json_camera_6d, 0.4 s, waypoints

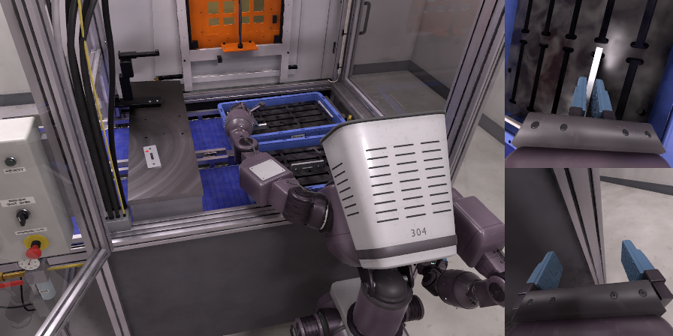R 721 361 1664, 26 -41 88, 96 17 -21, 94. L 9 -219 2068, 42 29 86, 33 84 -44, 11. Camera 1922, 1 -80 -60
{"right": {"position": [0.721, 0.361, 1.664], "rotation": [0.063, -0.897, -0.437, 0.964, 0.168, -0.206], "gripper": 0.094}, "left": {"position": [0.009, -0.219, 2.068], "rotation": [0.847, -0.467, -0.254, 0.330, 0.837, -0.437], "gripper": 0.011}}

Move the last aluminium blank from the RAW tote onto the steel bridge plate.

{"right": {"position": [0.722, 0.361, 1.663], "rotation": [0.063, -0.897, -0.438, 0.964, 0.168, -0.205], "gripper": 0.094}, "left": {"position": [0.007, -0.225, 2.067], "rotation": [0.819, -0.538, -0.202, 0.389, 0.778, -0.494], "gripper": 0.000}}
